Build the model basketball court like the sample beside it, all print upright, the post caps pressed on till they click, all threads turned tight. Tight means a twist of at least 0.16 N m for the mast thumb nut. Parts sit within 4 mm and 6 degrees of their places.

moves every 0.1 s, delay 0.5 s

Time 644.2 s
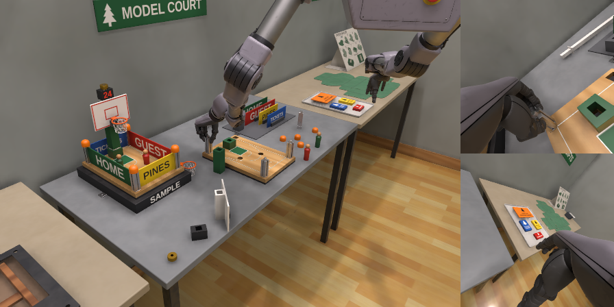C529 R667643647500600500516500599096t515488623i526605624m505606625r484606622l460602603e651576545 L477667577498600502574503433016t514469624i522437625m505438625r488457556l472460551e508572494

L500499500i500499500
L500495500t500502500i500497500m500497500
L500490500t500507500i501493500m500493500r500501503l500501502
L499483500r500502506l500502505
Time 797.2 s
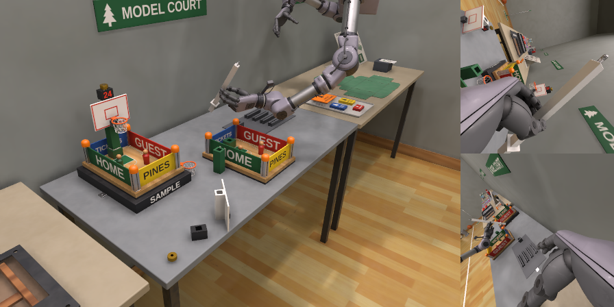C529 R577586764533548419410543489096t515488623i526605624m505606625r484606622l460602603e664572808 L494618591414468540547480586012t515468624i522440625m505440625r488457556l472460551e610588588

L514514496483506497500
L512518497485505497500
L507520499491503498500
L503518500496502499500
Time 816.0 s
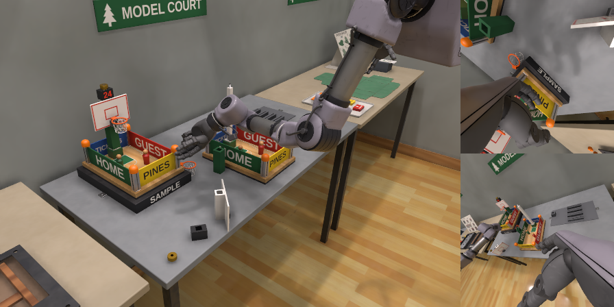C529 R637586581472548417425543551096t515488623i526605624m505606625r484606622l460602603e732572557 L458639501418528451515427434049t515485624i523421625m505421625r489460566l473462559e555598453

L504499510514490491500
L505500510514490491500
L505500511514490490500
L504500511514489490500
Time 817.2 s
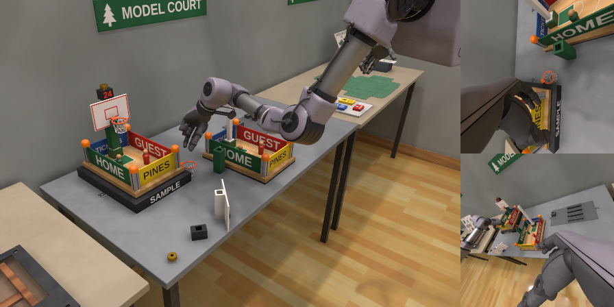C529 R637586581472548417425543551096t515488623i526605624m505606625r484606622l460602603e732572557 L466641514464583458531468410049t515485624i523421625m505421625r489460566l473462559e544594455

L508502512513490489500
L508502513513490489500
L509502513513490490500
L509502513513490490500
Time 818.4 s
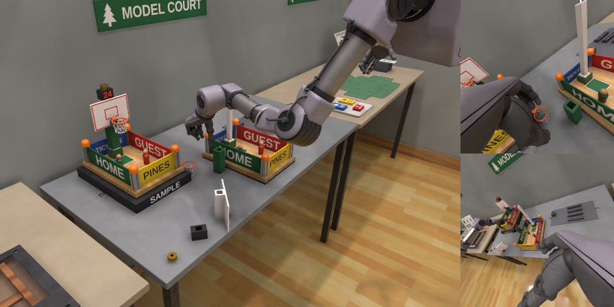C529 R637586581472548417425543551096t515488623i526605624m505606625r484606622l460602603e732572557 L477644532515598511564499423049t515485624i523421625m505421625r489460566l473462559e541592449

L511514514511491490500
L510523512510492491500
L506524508506495495500
L502520503
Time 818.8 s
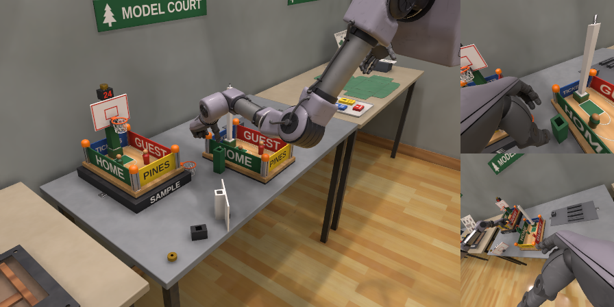C529 R637586581472548417425543551096t515488623i526605624m505606625r484606622l460602603e732572557 L482645540527591532574501433049t515485624i523421625m505421625r489460566l473462559e543593449

L499511501500500500500
L500504500
hold
hold
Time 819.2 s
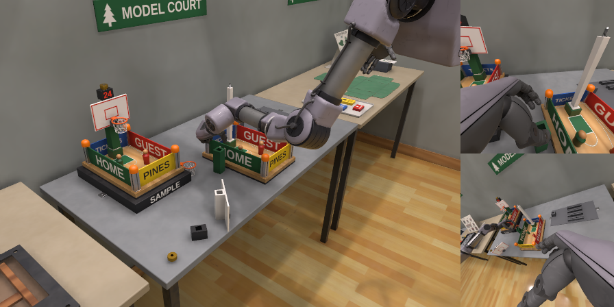C529 R637586581472548417425543551096t515488623i526605624m505606625r484606622l460602603e732572557 L487651547535579551583500444049t515485624i523421625m505421625r489460566l473462559e548596452

hold
L500506500
L500512499501500500500
L500517500
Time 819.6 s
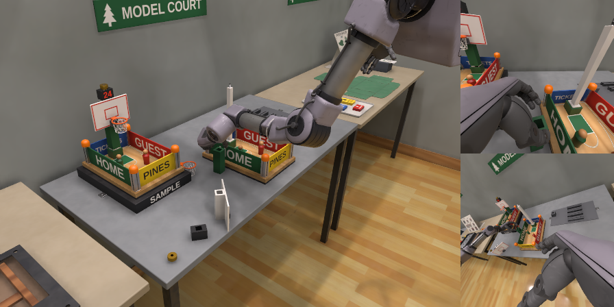C529 R637586581472548417425543551096t515488623i526605624m505606625r484606622l460602603e732572557 L488656548535577553584500445049t515485624i523421625m505421625r489460566l473462559e548596455

L500520500t500498500i500502500m500501500
L501519500t500495500i500505500m500505500
L500514500
L500507499t500498500i500501500m500501500
Lt501493499i500503499m500502499r500500499l500500499
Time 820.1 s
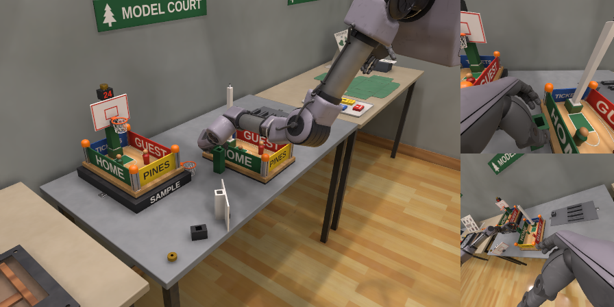C529 R637586581472548417425543551096t515488623i526605624m505606625r484606622l460602603e732572557 L488658548535577554584500445049t515485624i523421625m505421625r489460566l473462559e548596456

L500501500t500501500i500501500m500500501r500500501l500500501
Lt500496500i500503500m500503500r500500499l500500499
Lt500501501i500500501m500500501r500500501l500500501
Lt500496500i500503500m500503500
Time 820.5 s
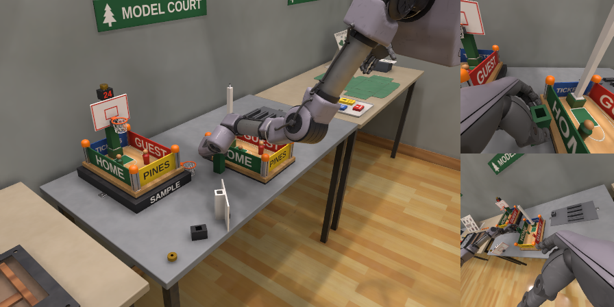C529 R637586581472548417425543551096t515488623i526605624m505606625r484606622l460602603e732572557 L488666548535577554584500445042t515482624i523425625m505425625r489460566l473462559e548596460

Lt500496500i500505500m500505500
Lt500495500i499506500
Lt500499500m500505500
Lt500497499i500501499m500501499l500500499
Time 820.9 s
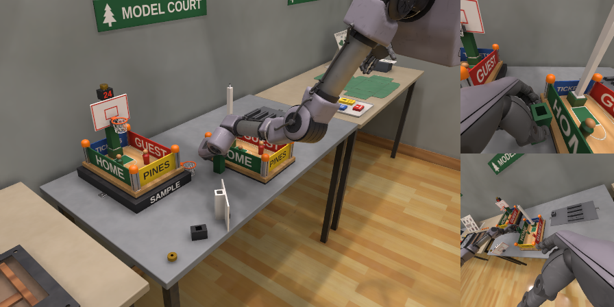C529 R637586581472548417425543551096t515488623i526605624m505606625r484606622l460602603e732572557 L488667548535577554584500445037t515479624i523427625m505426625r489460566l473462559e548596460

Lt501491498i500503499m500503499r500500498l500500498
Lt501485496i500505498m500505498r500500497l500500497
Lt501485497i500506499m500506498
L500498500i499507499m500507498r500500497l500500497
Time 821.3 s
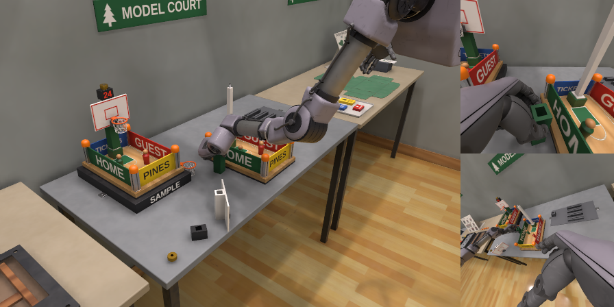C529 R637586581472548417425543551096t515488623i526605624m505606625r484606622l460602603e732572557 L488667548535577554584500445031t515477625i522431626m505430626r489460566l473462560e548596460

L500491500r500500497
L499483500i499508498l500500498
L500472500r500500497l500500498
L501464501
L502459505500500501500r500499497l500499498
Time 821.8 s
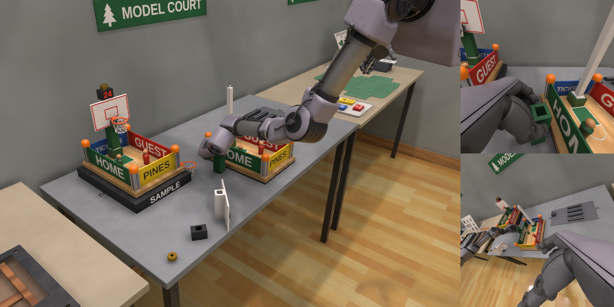C529 R637586581472548417425543551096t515488623i526605624m505606625r484606622l460602603e732572557 L488667547535577554584500445029t515475624i523430625m505430625r489460564l473462557e548596460

L504457509
L506454514500501502500
L507453518500502503500r500499498l500499498
L509452523500502504500
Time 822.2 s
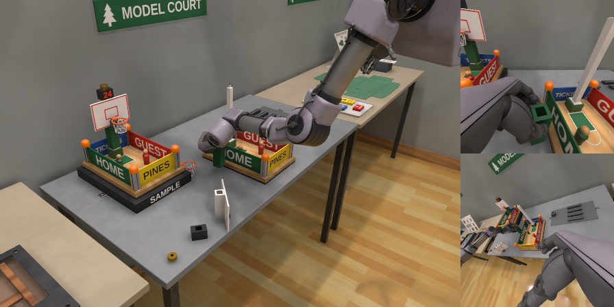C529 R637586581472548417425543551096t515488623i526605624m505606625r484606622l460602603e732572557 L488658548535577554584500445029t515475624i522431625m505431625r489460560l473462554e549596456

L511451526500502504500
L512451527499502505500t502486497r500499499l500499499
L512451527499502505500
L512450528500503505500
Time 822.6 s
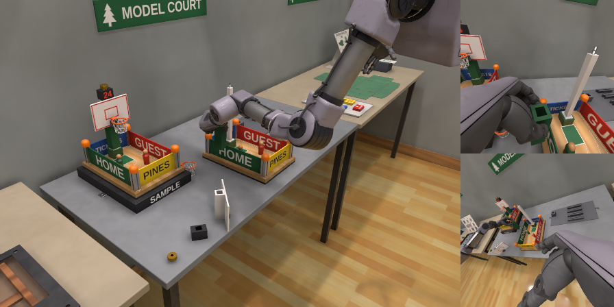C529 R637586581472548417425543551096t515488623i526605624m505606625r484606622l460602603e732572557 L490639552533578553583502445029t515475624i522431625m505431625r488459558l473461553e549596452

L512451527500503504500
L512450527499502505500
L512452527499502505500
L512451527499502505500
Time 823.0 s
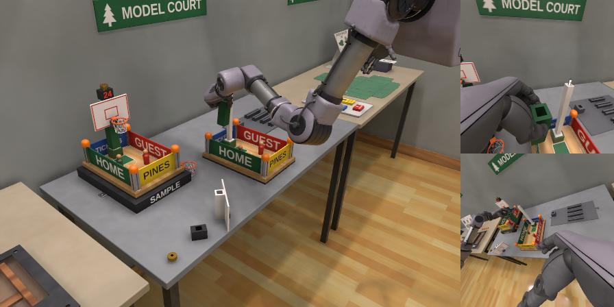C529 R637586581472548417425543551096t515488623i526605624m505606625r484606622l460602603e732572557 L494618563529581551582507443029t515475624i522431625m505431625r488458556l472460551e550597459

L512453527499502505500
L512461527500502505500
L511475524500502504500
L507495515
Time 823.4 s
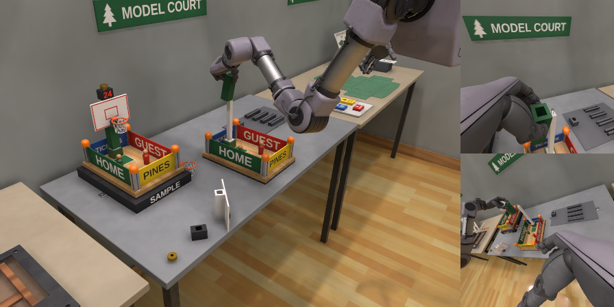C529 R637586581472548417425543551096t515488623i526605624m505606625r484606622l460602603e732572557 L499597574524583550579513440029t515475624i522431625m505431625r488458556l472460551e552596475

L502509506500501501500
L500511500
hold
hold
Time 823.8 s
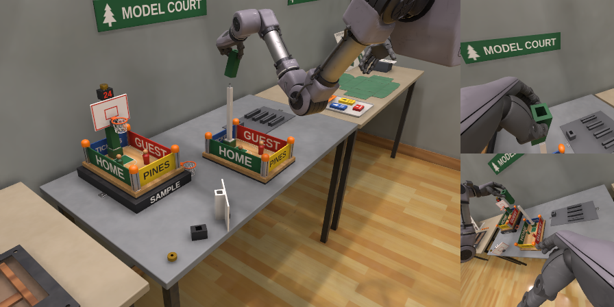C529 R637586581472548417425543551096t515488623i526605624m505606625r484606622l460602603e732572557 L503580585520585549576518438029t515475624i522431625m505431625r488458556l472460551e556591495

hold
hold
L500506500
L499511501
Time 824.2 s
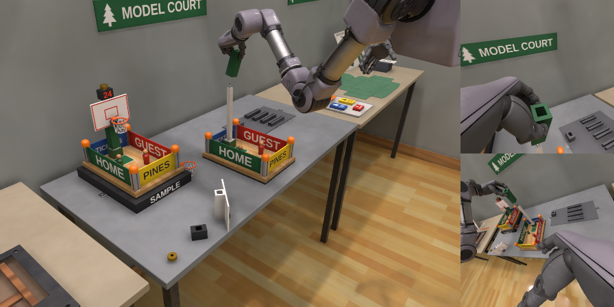C529 R637586581472548417425543551096t515488623i526605624m505606625r484606622l460602603e732572557 L505581588519586548575519437029t515475624i522431625m505431625r488458556l472460551e559590499

L500514501499499500500
L500513501
L500513501
L500513500
L501512500
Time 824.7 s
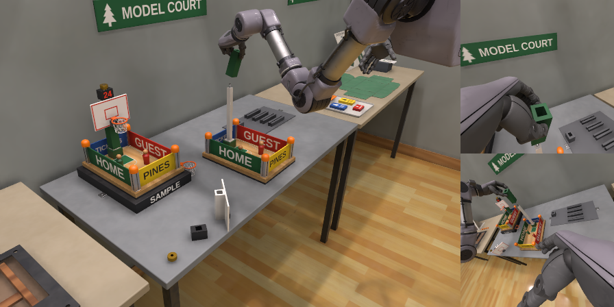C529 R637586581472548417425543551096t515488623i526605624m505606625r484606622l460602603e732572557 L505582588519586548575519437029t515475624i522431625m505431625r488458556l472460551e559590498

L502511500
L502508500
L501506500
L500504500
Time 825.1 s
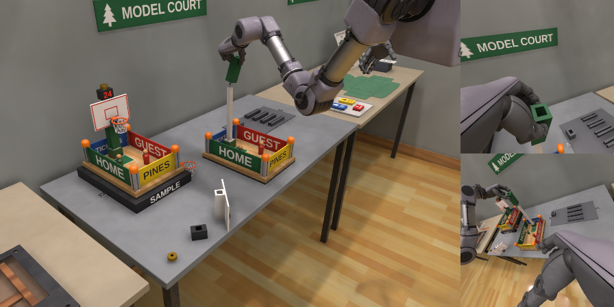C529 R637586581472548417425543551096t515488623i526605624m505606625r484606622l460602603e732572557 L504588589519586547576518437029t515475624i522431625m505431625r488458556l472460551e561591497

L499502500
L496500500
L495500500
L494500499
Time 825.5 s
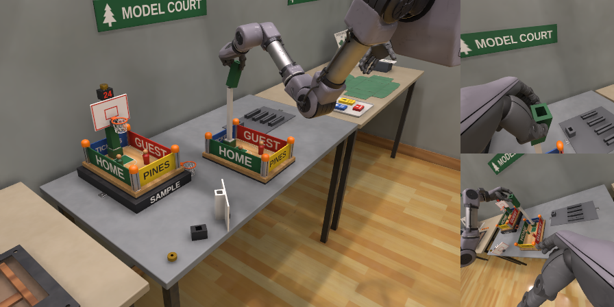C529 R637586581472548417425543551096t515488623i526605624m505606625r484606622l460602603e732572557 L505593588519586548576518437029t515475624i522431625m505431625r488458556l472460551e562593495

L495501499
L495501500500499498500
L495501500501499495500
L494502499501500492500
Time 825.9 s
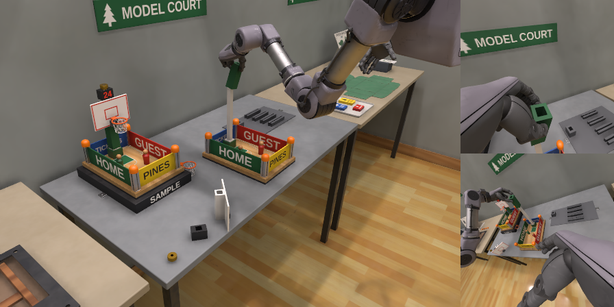C529 R637586581472548417425543551096t515488623i526605624m505606625r484606622l460602603e732572557 L504594588519586547576518437029t515475624i522431625m505431625r488458556l472460551e562593495

L492503499501500490500
L494502499501500493500
hold
hold
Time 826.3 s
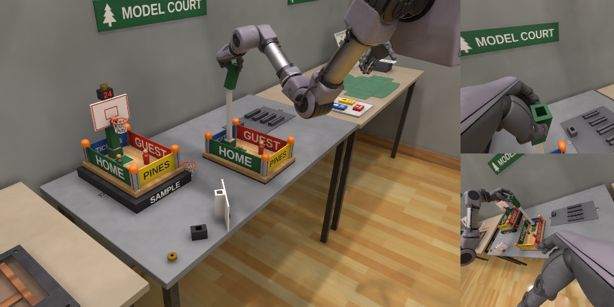C529 R637586581472548417425543551096t515488623i526605624m505606625r484606622l460602603e732572557 L502594588520586548576517438029t515475624i522431625m505431625r488458556l472460551e560592494

hold
L498502500500500497500
L496506500500500494500
L494513499501500492500
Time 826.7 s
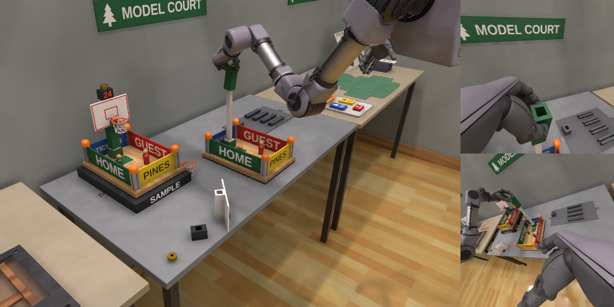C529 R637586581472548417425543551096t515488623i526605624m505606625r484606622l460602603e732572557 L500595588529582549578510438029t515475624i522431625m505431625r488458556l472460551e554591492

L493522499501500491500
L496531499501500494500
L499536500
L501540500
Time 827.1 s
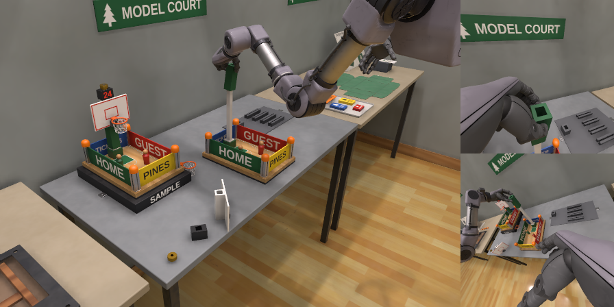C529 R637586581472548417425543551096t515488623i526605624m505606625r484606622l460602603e732572557 L500595588531581549578508438029t515475624i522431625m505431625r488458556l472460551e553591492

L500538500500500500500
L500538499
L500539499
L500540500
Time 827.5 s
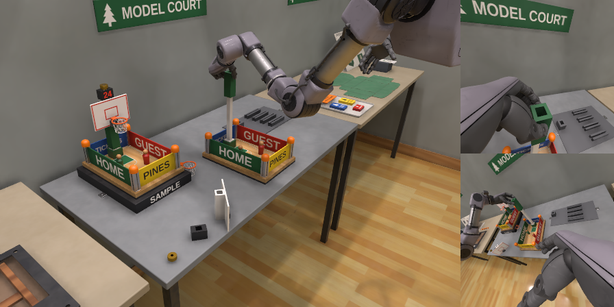C529 R637586581472548417425543551096t515488623i526605624m505606625r484606622l460602603e732572557 L498604588539577550578501438029t515475624i522431625m505431625r488458556l472460551e550591489

L500538500
L500538500
L500539500
L500535500
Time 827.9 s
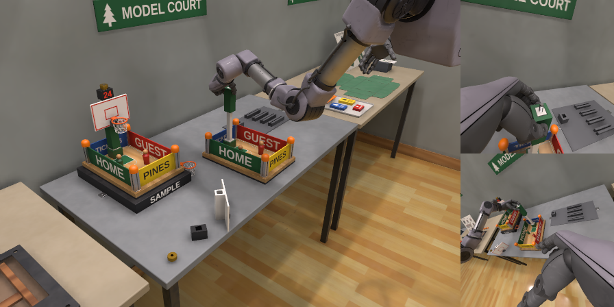C529 R637586581472548417425543551096t515488623i526605624m505606625r484606622l460602603e732572557 L498620588540577550578500438029t515475624i522431625m505431625r488458556l472460551e552593487

L500531500
L500522499
L500512500
L500506500
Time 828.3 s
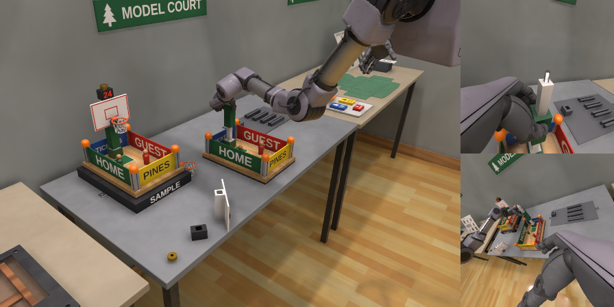C529 R637586581472548417425543551096t515488623i526605624m505606625r484606622l460602603e732572557 L498637587540577550578500438029t515475624i522431625m505431625r488458556l472460551e553593488

hold
hold
L501500499t501489497i500505499m500504499
Lt500496500i500502500m500501500
